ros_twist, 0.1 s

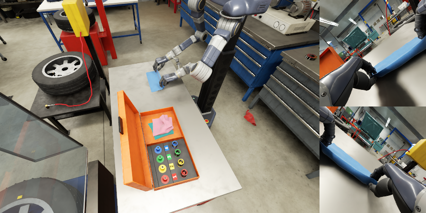R 421 -100 27, 42 4 -91, 90 8 42, 0, tips 16 43 122, 24 58 124, 7 56 124, -10 43 56, -22 42 50. L 422 102 27, 43 -1 -90, -90 2 -43, 0, tips 15 -43 123, 24 -57 125, 6 -57 124, -11 -42 56, -22 -42 51. Base. Camera 660 937 817, -15 -62 -77, -97 25 -1

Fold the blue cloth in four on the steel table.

right_twist: {linear: {x: 0.000, y: 0.000, z: 0.000}, angular: {x: 0.00, y: 0.00, z: 0.00}}
right_gripper: {position: 0.000}
right_thumb: {thumb_x: 0.000, thumb_y: 0.000, thumb_z: 0.000}
right_index: {index_x: 0.000, index_y: 0.000, index_z: 0.000}
right_middle: {middle_x: 0.000, middle_y: 0.000, middle_z: 0.000}
right_ring: {ring_x: 0.000, ring_y: 0.000, ring_z: 0.000}
right_little: {little_x: 0.000, little_y: 0.000, little_z: 0.000}
left_twist: {linear: {x: -0.003, y: 0.001, z: -0.004}, angular: {x: 0.00, y: 0.00, z: 0.00}}
left_gripper: {position: 0.000}
left_thumb: {thumb_x: 0.000, thumb_y: 0.000, thumb_z: 0.000}
left_index: {index_x: 0.000, index_y: 0.000, index_z: 0.000}
left_middle: {middle_x: 0.000, middle_y: 0.000, middle_z: 0.000}
left_ring: {ring_x: 0.000, ring_y: 0.000, ring_z: 0.000}
left_little: {little_x: 0.000, little_y: 0.000, little_z: 0.000}
cmd_vel: {linear: {x: 0.000, y: 0.000}, angular: {z: 0.00}}
